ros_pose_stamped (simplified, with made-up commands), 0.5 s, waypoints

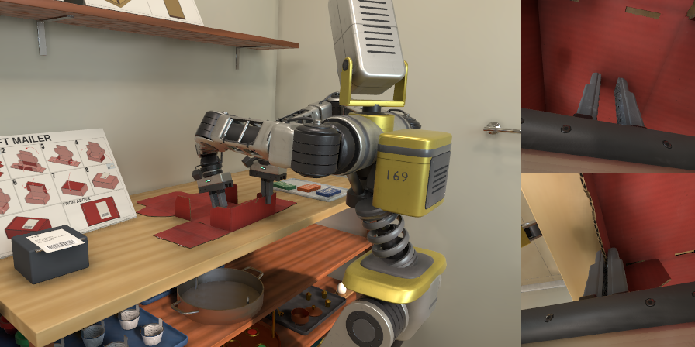R 398 -83 920, 1 -1 -100, 100 7 1, 3. L 497 20 878, -31 -1 -95, 95 3 -31, 19. Base. Camera -361 889 1274, 62 -76 -21, -77 -63 3
right_pose: {position: {x: 0.3983, y: -0.0828, z: 0.9200}, orientation: {x: 0.682, y: 0.731, z: 0.000, w: 0.009}}
right_gripper: {position: 0.0025}
left_pose: {position: {x: 0.4965, y: 0.0201, z: 0.8784}, orientation: {x: -0.688, y: -0.709, z: 0.112, w: 0.109}}
left_gripper: {position: 0.0191}
base: {forward: 0.0000, left: 0.0000, turn_left: 0.000}

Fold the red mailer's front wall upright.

right_pose: {position: {x: 0.3990, y: -0.0821, z: 0.9120}, orientation: {x: 0.684, y: 0.730, z: -0.001, w: 0.002}}
right_gripper: {position: 0.0000}
left_pose: {position: {x: 0.5021, y: 0.0313, z: 0.9313}, orientation: {x: -0.689, y: -0.714, z: 0.089, w: 0.087}}
left_gripper: {position: 0.0200}
